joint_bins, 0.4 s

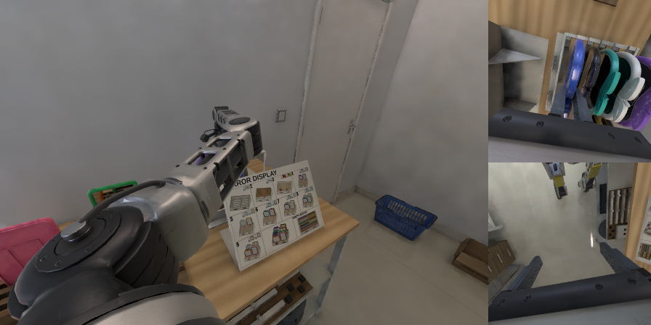R joints 127 37 -90 113 -54 98 -101, 323 -109 405, 0 0 -100, 0 100 0, 110. L joints 100 28 91 48 79 92 99, 391 652 257, 0 0 -100, 9 100 0, 15. Torso joints 477. Base. Head 55 25. Camera 93 76 563, 52 74 -42, 82 -57 0

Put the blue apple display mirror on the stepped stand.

128 128 128 128 128 128 128 255 125 130 130 127 130 125 128 0 128 128 128 128 128 128
